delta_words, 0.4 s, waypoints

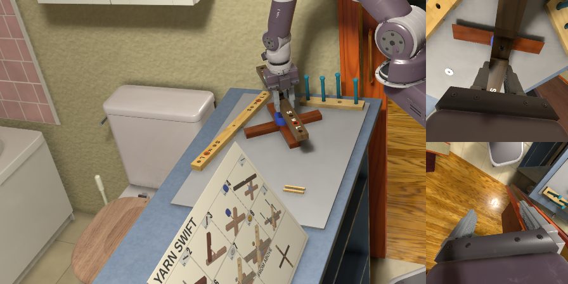R 589 767 1627, 0 100 0, -96 0 -30, 94. L 62 962 1532, 0 100 0, 98 0 20, 34. Base. Camera 1078, -9 57 82, 99 16 0

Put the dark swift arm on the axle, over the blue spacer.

R right 0 L down 5 near 1 tipaway 0 close 34 B500500500
